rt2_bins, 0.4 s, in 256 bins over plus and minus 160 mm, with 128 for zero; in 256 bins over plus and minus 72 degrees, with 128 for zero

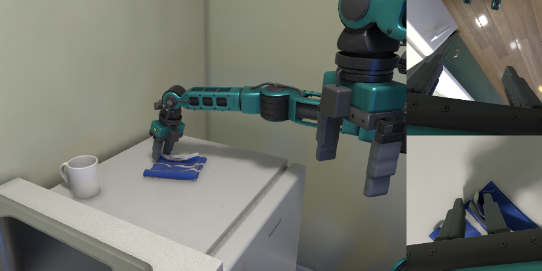R 502 -703 28, 21 -23 -95, -90 -43 -10, 31. L 346 -29 289, 0 0 -100, 0 100 0, 94. Camera 650 329 511, -25 -89 -38, -96 28 -1

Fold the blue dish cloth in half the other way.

0 125 120 130 139 118 83 171 128 128 128 128 128 128 0
